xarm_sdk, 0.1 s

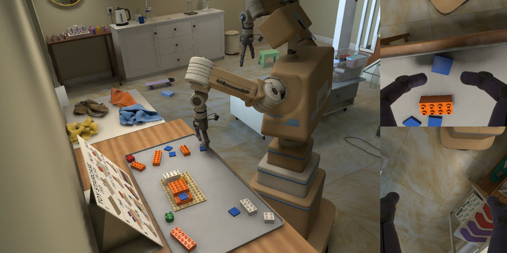R 348 -214 272, 0 0 -100, 0 100 0, 126, tips 0 -74 146, 0 74 147. L 316 333 37, 0 0 -100, -82 57 1, 44, tips 0 30 130, 0 -30 131. Base. Camera -360 1306 814, 53 -69 -50, -82 -57 -8
right.set_servo_cartesian([348.5, -213.7, 272.0, 180.0, 0.0, 180.0])
right.set_gripper_position(850)
right.move_thumb(0.0, -74.4, 146.1)
right.move_index(0.0, 73.7, 146.7)
left.set_servo_cartesian([316.3, 332.6, 37.4, 179.7, 0.1, -125.1])
left.set_gripper_position(294)
left.move_thumb(0.0, 30.4, 130.0)
left.move_index(0.0, -29.8, 131.0)
base.move(0.0, 0.0, 0.0)

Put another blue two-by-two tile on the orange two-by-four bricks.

right.set_servo_cartesian([348.5, -213.4, 271.9, 179.9, 0.0, 180.0])
right.move_index(0.0, 73.6, 146.8)
left.set_servo_cartesian([318.2, 330.4, 34.4, 180.0, 0.0, -125.7])
left.set_gripper_position(295)
left.move_thumb(0.0, 30.5, 130.0)
left.move_index(0.0, -29.9, 130.9)
base.move(0.2, -0.1, 0.0)
